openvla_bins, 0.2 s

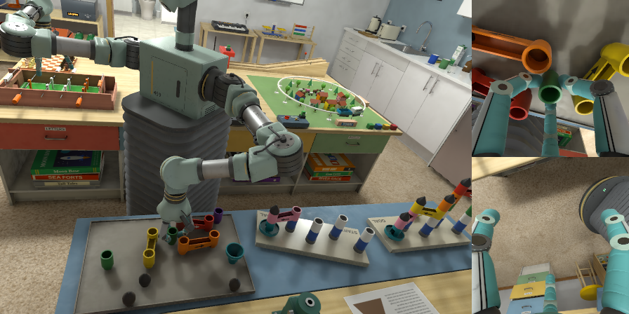R -791 -385 1279, -17 81 55, 85 41 -33, 142, tips 0 -82 147, 71 41 147, -71 41 147. L -192 232 911, -17 82 55, -40 45 -79, 25, tips 0 20 145, 18 -11 145, -18 -10 145. Base. Camera 777, 17 -82 -55

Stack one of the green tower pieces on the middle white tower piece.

128 128 128 128 128 128 255 128 128 128 128 128 128 128 128 128 140 106 115 128 128 128 18 128 128 128 128 128 128 128 128 128 128 128 128
